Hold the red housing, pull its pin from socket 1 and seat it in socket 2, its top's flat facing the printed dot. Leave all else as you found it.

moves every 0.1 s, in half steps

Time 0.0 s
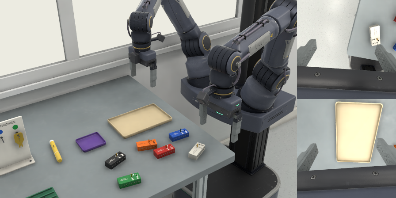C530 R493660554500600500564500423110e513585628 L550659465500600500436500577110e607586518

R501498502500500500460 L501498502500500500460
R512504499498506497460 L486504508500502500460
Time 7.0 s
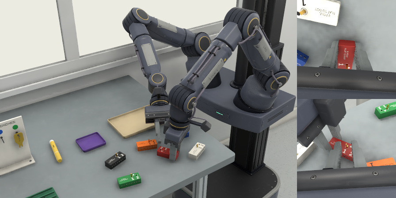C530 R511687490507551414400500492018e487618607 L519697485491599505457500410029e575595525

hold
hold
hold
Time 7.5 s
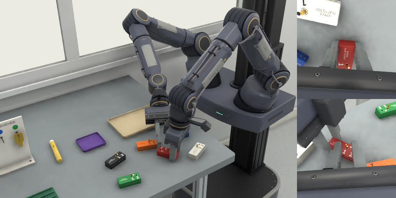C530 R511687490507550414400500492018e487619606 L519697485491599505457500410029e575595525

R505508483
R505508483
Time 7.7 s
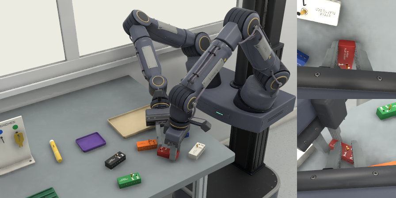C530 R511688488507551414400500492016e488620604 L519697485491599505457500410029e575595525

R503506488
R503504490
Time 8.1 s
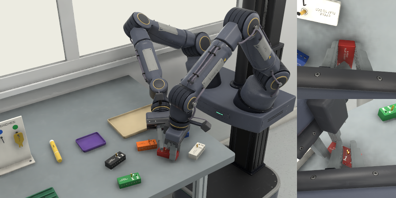C530 R511689485507550414400500492013e488621601 L519697485491599505457500410029e575595525

R501500502
hold
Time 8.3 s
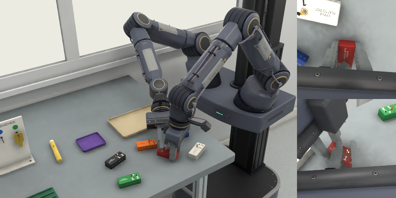C530 R511689485507550414400500492013e488621601 L519697485491599505457500410029e575595525

hold
hold
R500498503
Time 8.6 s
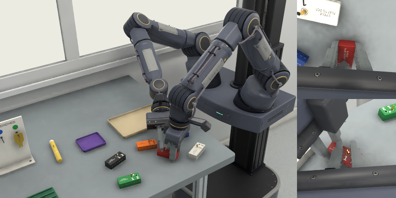C530 R511690485507550414400500492013e488621601 L519697485491599505457500410029e575595525

R498498501498500501487
hold
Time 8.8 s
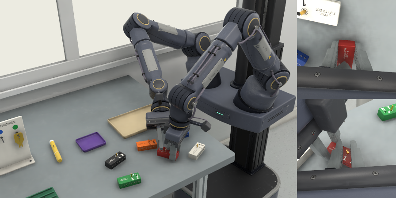C530 R511690485507550414400500492013e488622601 L519697485491599505457500410029e575595525

R501498502500500500500
hold
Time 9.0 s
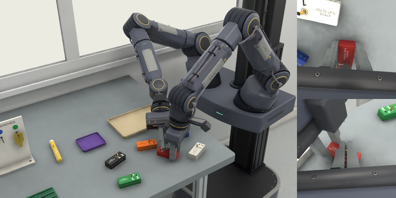C530 R511690485507550414400500492001e488622601 L519697485491599505457500410029e575595525

hold
hold
hold
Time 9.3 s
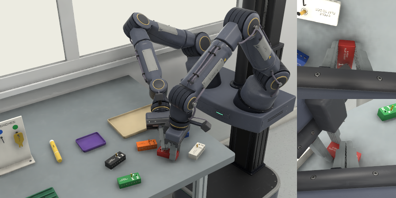C530 R511690485507550414400500492001e488621601 L519697485491599505457501410029e575595525

R501494502
R501490502
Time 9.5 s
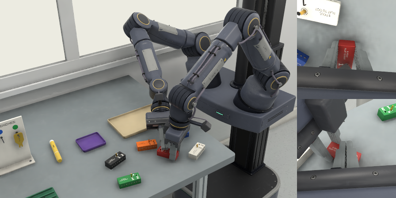C530 R511689485507550414400500492001e488621601 L519696485490599505457501410029e575595525

R501486502
R501484502
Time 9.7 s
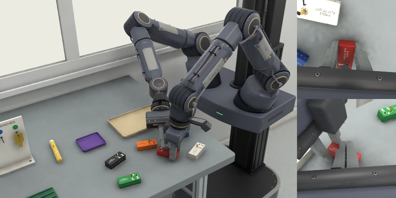C530 R511688485507551414400500492001e489620601 L519696485490599505457500410029e575595525

R501482502 L503504500499500498500
R501482502 L501502502
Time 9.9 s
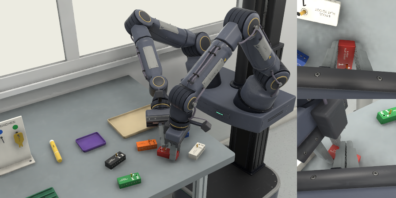C530 R511686485507550414400500492001e489618602 L519697485491599505457500410029e575595525

R501488502
R501492502
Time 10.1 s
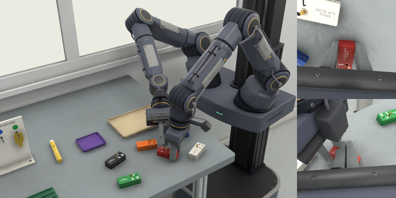C530 R511685485507550414400500492001e490617602 L519697485491599505457500410029e575595525

R500494503
hold
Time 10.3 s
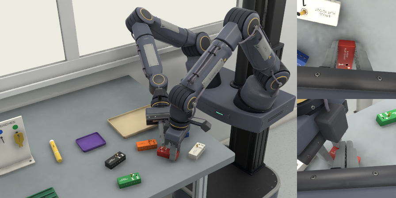C530 R511685485507550414400500492001e491616602 L519697485491599505457500410029e575595525

hold
hold
R501494502 L500496500500512500500
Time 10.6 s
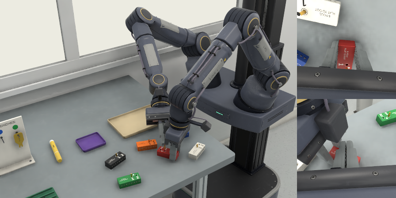C530 R511685485507550414400500492001e491616602 L519697485491599505457500410029e575595525

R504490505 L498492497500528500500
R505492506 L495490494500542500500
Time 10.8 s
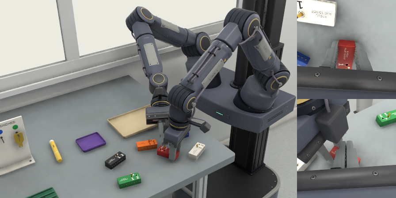C530 R511684486507550414400500492001e491615602 L519696484491599506448500414029e575596524

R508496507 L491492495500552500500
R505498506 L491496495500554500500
